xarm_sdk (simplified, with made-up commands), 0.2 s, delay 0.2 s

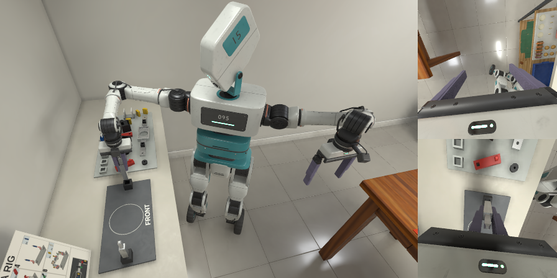R 334 -434 160, 0 0 -100, -46 89 0, 22. L 316 415 349, 0 0 -100, 48 -88 0, 128. Base. Camera 924 93 989, -73 -14 -67, -23 97 4
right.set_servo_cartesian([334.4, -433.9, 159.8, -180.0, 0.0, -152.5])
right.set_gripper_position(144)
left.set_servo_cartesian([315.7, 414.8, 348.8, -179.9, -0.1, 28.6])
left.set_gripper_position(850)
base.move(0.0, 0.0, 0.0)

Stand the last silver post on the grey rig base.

right.set_servo_cartesian([334.6, -433.6, 156.0, -179.9, 0.1, -152.4])
right.set_gripper_position(0)
left.set_servo_cartesian([315.8, 415.0, 348.6, -179.9, 0.0, 28.6])
